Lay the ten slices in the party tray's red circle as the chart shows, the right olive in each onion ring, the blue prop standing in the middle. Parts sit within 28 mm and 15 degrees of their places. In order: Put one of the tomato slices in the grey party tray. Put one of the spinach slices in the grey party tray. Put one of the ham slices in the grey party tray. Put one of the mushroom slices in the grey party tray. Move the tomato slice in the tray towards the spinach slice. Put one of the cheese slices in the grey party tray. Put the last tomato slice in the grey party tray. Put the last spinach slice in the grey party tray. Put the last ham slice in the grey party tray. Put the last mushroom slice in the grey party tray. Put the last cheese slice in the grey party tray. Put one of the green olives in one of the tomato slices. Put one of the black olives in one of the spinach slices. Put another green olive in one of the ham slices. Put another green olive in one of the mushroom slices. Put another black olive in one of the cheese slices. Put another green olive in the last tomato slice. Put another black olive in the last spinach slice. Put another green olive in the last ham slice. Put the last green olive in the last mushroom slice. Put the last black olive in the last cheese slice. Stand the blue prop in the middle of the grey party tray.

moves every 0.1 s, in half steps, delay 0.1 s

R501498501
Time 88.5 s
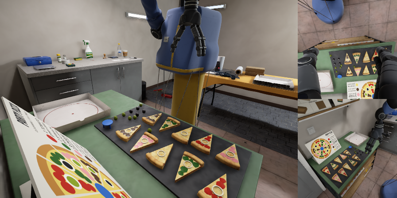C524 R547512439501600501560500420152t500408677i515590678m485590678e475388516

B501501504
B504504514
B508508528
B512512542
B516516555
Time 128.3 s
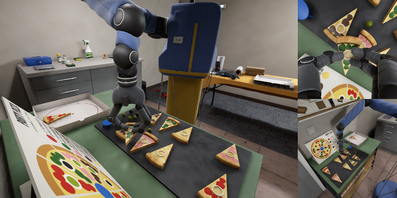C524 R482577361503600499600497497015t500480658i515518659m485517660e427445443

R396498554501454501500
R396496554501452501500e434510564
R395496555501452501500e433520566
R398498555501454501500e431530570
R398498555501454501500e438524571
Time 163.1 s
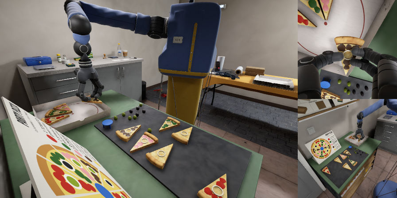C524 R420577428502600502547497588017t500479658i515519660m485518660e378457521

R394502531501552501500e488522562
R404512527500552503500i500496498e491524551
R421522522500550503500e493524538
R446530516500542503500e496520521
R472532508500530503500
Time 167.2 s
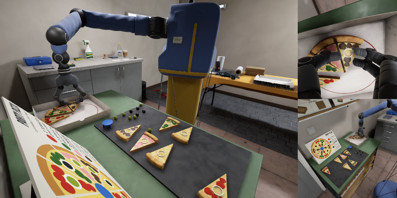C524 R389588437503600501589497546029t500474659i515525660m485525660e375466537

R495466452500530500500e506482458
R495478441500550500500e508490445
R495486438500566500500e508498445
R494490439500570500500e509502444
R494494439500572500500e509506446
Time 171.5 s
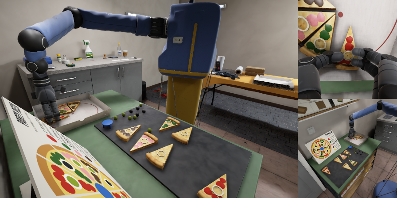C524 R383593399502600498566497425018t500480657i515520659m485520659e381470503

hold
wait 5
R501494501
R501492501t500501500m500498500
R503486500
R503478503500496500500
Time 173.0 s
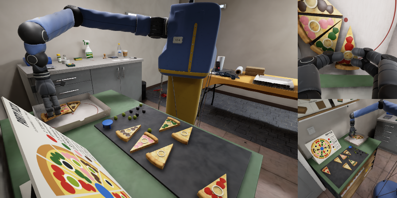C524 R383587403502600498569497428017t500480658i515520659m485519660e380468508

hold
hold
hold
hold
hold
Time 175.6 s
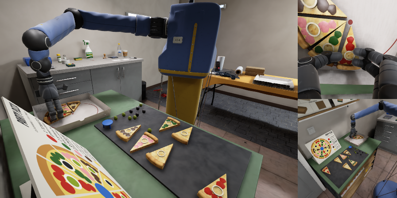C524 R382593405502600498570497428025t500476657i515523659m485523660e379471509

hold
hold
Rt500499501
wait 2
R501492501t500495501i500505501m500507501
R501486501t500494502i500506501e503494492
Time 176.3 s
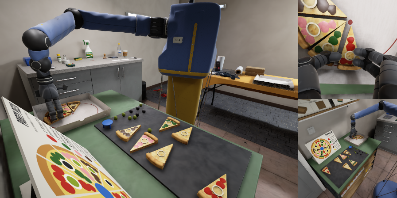C524 R382593405502600498570497428028t500474658i515524659m485525660e379471510

R503482500t500495501i500506501m500507501
R503482500t500499500m500504500
hold
R501492501
Rt500501500m500500499
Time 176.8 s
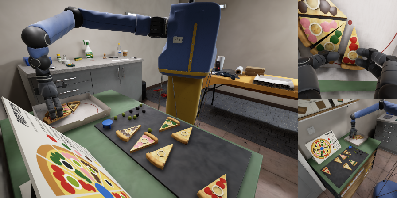C524 R382591405502600498570497428040t500469659i515531660m485532661e379469510

Ri500499500m500499499
R504496501i500498500m500498499
Rm500497499
R503500500i500498500
R501504501m500497499
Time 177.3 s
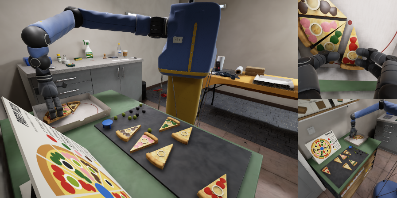C524 R382590405502600498570497428038t500470659i515530660m485531660e379469510

R501506501i500499500
R501506501i500499500
R504506501m500498499
R504504501
R503502500
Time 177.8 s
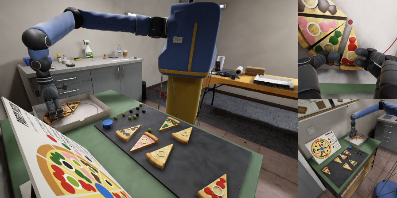C524 R382593405502600498570497428035t500470658i515528660m485528660e379470509

hold
Ri500501501
hold
R501500504
R498500510t500499501
R496498516499500501500i500502502
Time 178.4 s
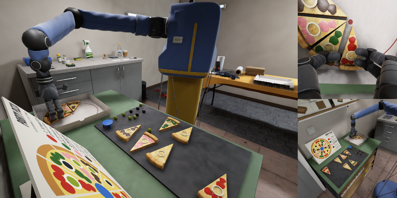C524 R382593405502600498570497428035t500471658i515528659m485528660e380470509

R497496514489500511500
R501496510477500522500
R507494507471500528500t500499501i500502502
R507494504473500527500
R506496503481500518500m500501501e494504531
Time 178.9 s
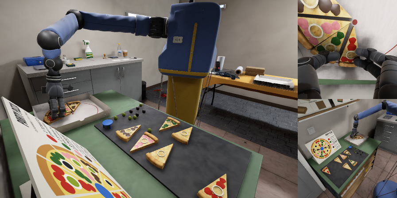C524 R381592407487598483570497429036t500470659i515528660m485527659e377472521

R504500501494500506500t500500499
R501502499510500490500
R500504497521500479500
R499506496527500473500i500503502
R499504499527500473500
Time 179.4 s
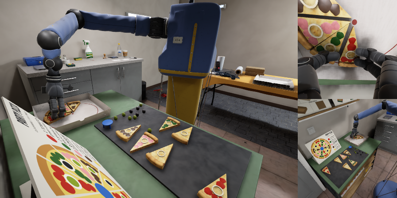C524 R381593407494599490570497429036t500470658i515528660m485528660e378471517

R500496500517500483500
R501490501t500500501
R503484503
R504480501i500499500
Ri500498499
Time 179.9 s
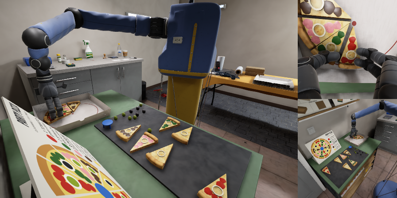C524 R381591407502600497570497428037t500470659i515531662m485529661e379470512

R503494500
Ri500499499
hold
R503494503
R503484503
R506472500
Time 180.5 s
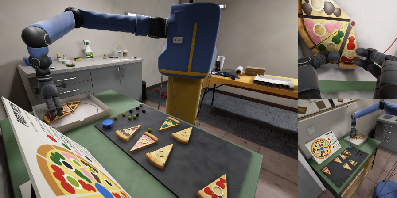C524 R381590407502600498570497428036t500470659i515529661m485529661e379470512

R518460496
R537452495e506480486
R569458488e507482479
R599470481e510490468
R616486479e515494455
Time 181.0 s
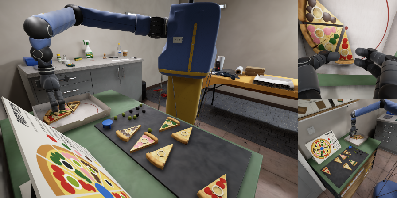C524 R389581405502600497570497428036t500470659i515529660m485529661e379465511

R620494477501498499500e519482448
R625496476e526472435
R623496477e525480439
R625496479e526492438
R625498479
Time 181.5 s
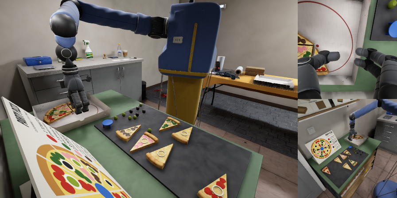C524 R420580398501600498570498429036t500470659i515529660m485529661e385460497

R623498477
R623498477499498499500e536504428
R625498476e539498428
R623496477e545500426
R625496479e549504424
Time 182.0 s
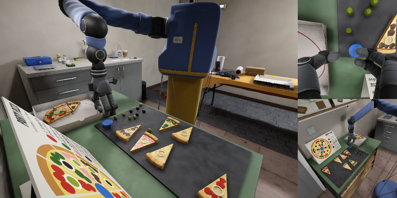C524 R452580392501600498571497429036t500470659i515529660m485529661e394459478

R625496479501498499500e553504423
R623498477e557506421
R623498477e557508424
R626498477499498499500e576480420
R626496477e580472425
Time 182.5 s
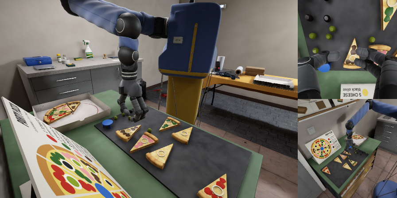C524 R485580385501600498571498430036t500470659i515529660m485529661e409459456

R623496477e583484427
R622498479e579504432
R622498479e583510433
R620500480e586514436
R608504481500498500500e580514444
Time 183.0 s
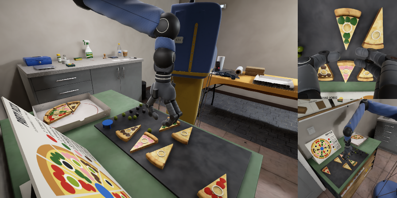C524 R520580378501600498572498430036t500470659i515529660m485529661e437455432

R592508485e564516457
R567516488e546518469
R544520493
R520514497499500499500
hold
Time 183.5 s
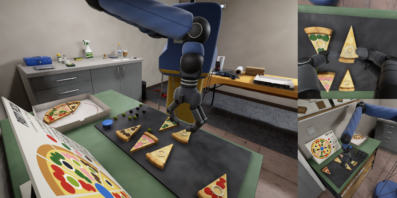C524 R538583374501600499572498431036t500470659i515529660m485529661e449458424

R501498501
hold
hold
hold
hold
R503500500
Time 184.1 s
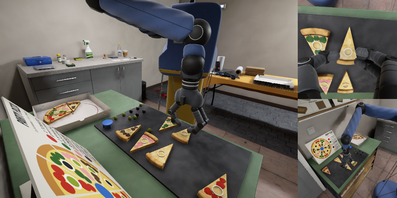C524 R539584374502600498572497431036t500470659i515529660m485529661e449459424

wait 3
Ri500499499m500499499
Rt500502499i500497499m500497499
Rt500500499i500499500m500499500
Rt500502499i500498499m500498499
Rt500502500i500498500m500498500
Rt500501500i500499500m500499500
Rt500502500i500498500m500498500
Rt500499500i500500501m500500501
Rt500502500i500498500m500498500
Rt500500501i500499500m500499500
Rt500503499i500498499m500498499
Rt500501500i500500501m500501500
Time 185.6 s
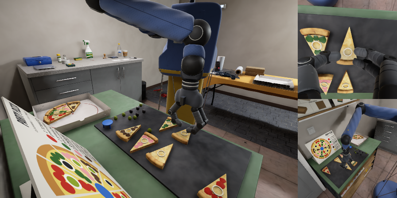C524 R539584374502600498572497431028t500474658i515525660m485525660e449459424

Ri500500501m500501500
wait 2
R500506500i500500499
R499516499
R501522499500498500500
R503522500
R503520500
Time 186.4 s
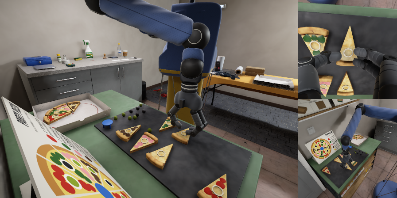C524 R539588374502600498573497431028t500474658i515524660m485525660e449461424

R501518501
R501510501
Rt500499501
hold
Ri500501501m500500501
Rt500503502i500497501m500496501
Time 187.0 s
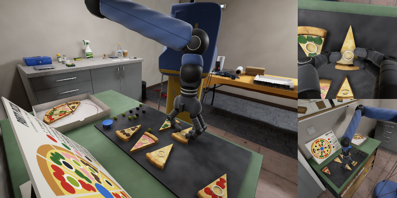C524 R539591374502600498573497432028t500475658i515524659m485525660e449464423

Rt500505501i500494501m500493501
Rt500501500i500499500m500499500
Rt500503499i500498499m500498499
Rt500503498i500498498m500498498
Rt500503499i500498499
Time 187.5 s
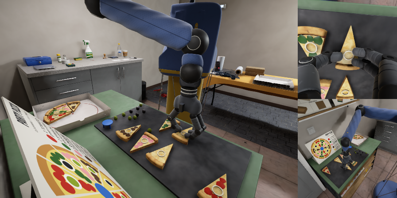C524 R539591374502600498573497432021t500478657i515521659m485521660e450464423

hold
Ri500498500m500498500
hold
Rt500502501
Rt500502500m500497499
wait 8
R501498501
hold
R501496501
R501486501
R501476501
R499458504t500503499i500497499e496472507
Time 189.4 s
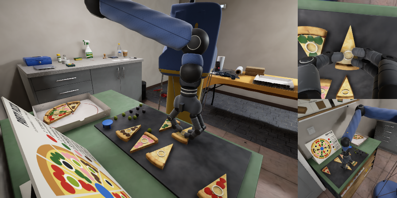C524 R538590374502600498573497432018t500479657i515520659m485520659e449463423

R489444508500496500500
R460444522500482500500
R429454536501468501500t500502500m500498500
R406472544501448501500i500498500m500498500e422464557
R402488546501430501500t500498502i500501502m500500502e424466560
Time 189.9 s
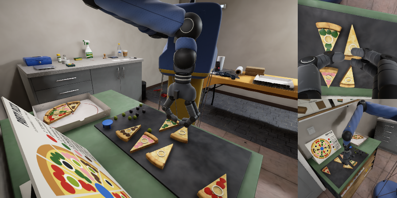C524 R530578378502600498581497441013t500482657i515517658m485518658e441454430

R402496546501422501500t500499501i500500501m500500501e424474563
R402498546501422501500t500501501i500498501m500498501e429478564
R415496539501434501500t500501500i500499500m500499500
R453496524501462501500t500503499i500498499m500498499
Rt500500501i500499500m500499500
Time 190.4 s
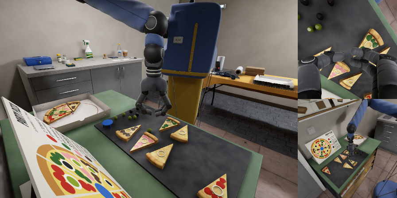C524 R504577390503600499600497503011t500483658i515516660m485516660e422446447

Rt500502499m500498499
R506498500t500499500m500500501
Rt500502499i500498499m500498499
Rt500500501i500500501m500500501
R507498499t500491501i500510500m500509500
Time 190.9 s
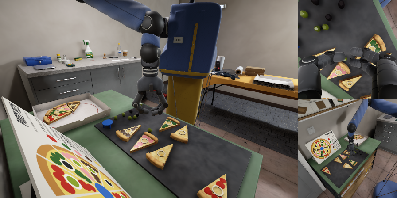C524 R502577390503600500600497508009t500484658i515515660m485515660e421446448

R518498493t500485502i500514501m500514501
R535500488
R554502481t500493500
R565502475500506500500
R568504472500516500500e550512457
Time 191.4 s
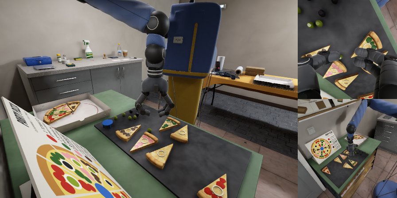C524 R509578388503600500600497508035t500470659i515527660m485528660e426447443

R570504474500532500500e554516455
R571504473499546501500e549522458
R568506472497554500500e546532461
R568512472499556499500e547534462
R560518478499550499500
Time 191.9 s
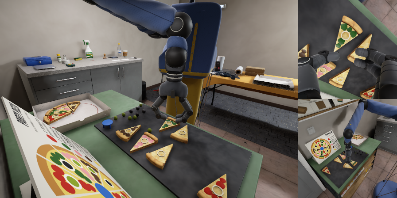C524 R527579380502600500597498476037t500469659i515528660m485529660e440451432

R547524485500538500500
R528520492500524500500
R513508496499510499500
hold
hold
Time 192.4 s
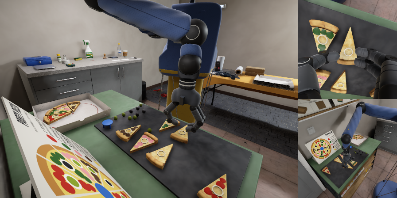C524 R536584376502600499585498448037t500469659i515528660m485529660e447458425

hold
Rt500503499i500499499m500499499
Rt500505499i500497499m500497499
Rt500502500i500499500m500499500
Rt500502500i500498500m500498500
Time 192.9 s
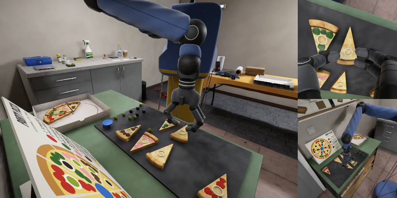C524 R536584376503600499585497448033t500472658i515527660m485528660e447458426

Rt500503499i500497499m500497499
hold
Rt500500501i500499500m500499500
Rt500499500
Rt500498501m500500501
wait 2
R503508500
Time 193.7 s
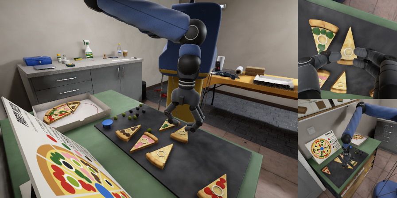C524 R536584376503600499585497448029t500474658i515525660m485525660e447458426

R503516497
R503522497
R501522499
R501522501499500501500
R503518503
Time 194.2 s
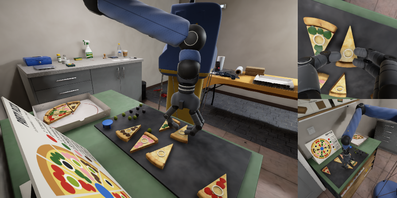C524 R536589375503600499585497448029t500474658i515525660m485525660e447461425

R503510503
hold
Rt500500501i500500501
hold
Rt500504501i500497501m500496500
Ri500490501
Ri500495500m500495500
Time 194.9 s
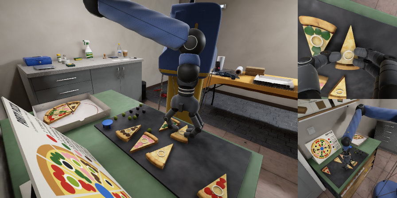C524 R536591375502600499585497448027t500475658i515524660m485524660e448463424

Rt500503500i500495500m500495500
R501504501t500503500i500501499m500495500
Ri500501500m500501500
Rt500498501i500499500m500499500
Rt500499500i500498500m500498499
Rt500501500i500496499m500496499
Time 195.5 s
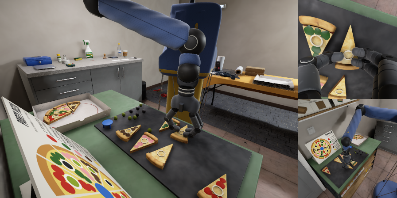C524 R537591375502600499585497448018t500479658i515520660m485520660e448463424

Rt500502499
Rt500503499i500496499m500496499
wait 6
R500500503
R500498503
R503490503e499492501
R503476503e501486501
R499456504e491474508
R489444508500498500500e480466517
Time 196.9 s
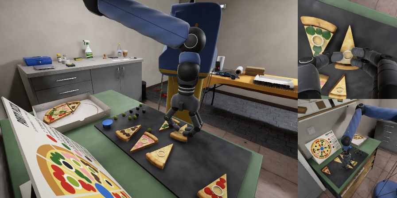C524 R536589375502600499585497448018t500478658i515518660m485519660e448461425

R457442519500484500500e459460532
R427454535501466501500e433460549
R403470544501446501500e422464560
R396486548501430501500e419470566
R393494548501422501500e421472568
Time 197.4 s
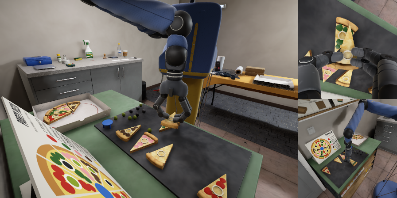C524 R522577382502600499595497469018t500478658i515518660m485519660e435450435

R395498550501420501500e424476571
R395498550501420501500e428480573
R393498551501420501500e431480576
R395496550501422501500
R395496550501422501500
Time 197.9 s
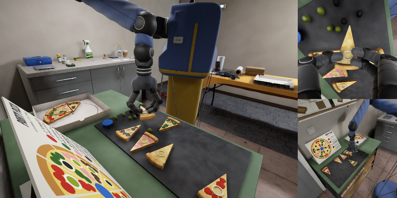C524 R494577395503600500591497541018t500478658i515518660m485518660e415443455

R392498550500420503500e443484581
R393498548500420503500
R396496548500422503500
R399496548501424501500e455488580
R398496550503424503500
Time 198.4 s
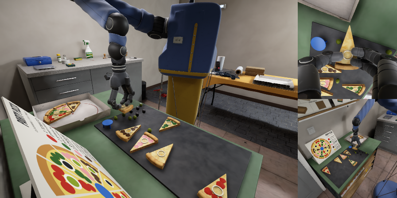C524 R465577408502600502542498591018t500478658i515518660m485518660e399439478

R399496548501424504500
R399496546500424503500
R399498548500424503500e465500584
R399498548500426503500e469498583
R403496547500428503500e472502580
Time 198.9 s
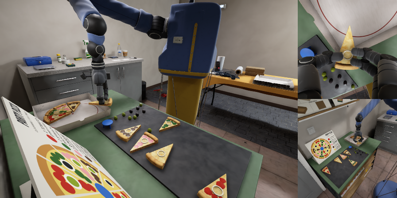C524 R437577421500600502473498596018t500478658i515518660m485518660e389437501

R405496546501428501500e475506578
R408500543501430501500t500504498m500496499e475518575
R410504543500430503500e469542580
R419512540500428503500e472548572
R432520533501430504500e474560559
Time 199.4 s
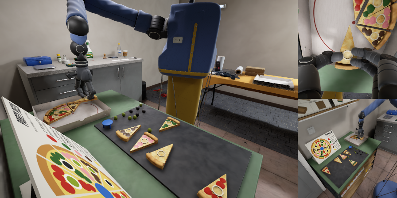C524 R410578434499600501416499554017t500478658i515518660m485518661e380443527

R457528519500442503500e478572538
R476532512501456501500e481570527
R490522507501476501500e489546514
R500504503500492503500e496518504
hold
